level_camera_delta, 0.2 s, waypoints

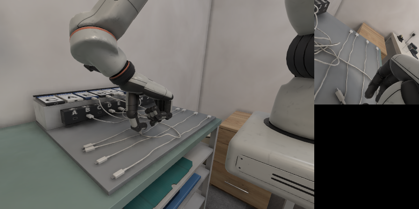R -15 205 447, 10 99 7, 75 -12 65, 2, tips 24 49 154, 25 84 157, 9 61 104, -14 57 94, -30 56 84. Base. Camera 254, 1 27 96, 100 -5 0

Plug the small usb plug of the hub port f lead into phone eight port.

R490503505500509499501t500500499i500500500m500501501r500500500l500500500 B500500500
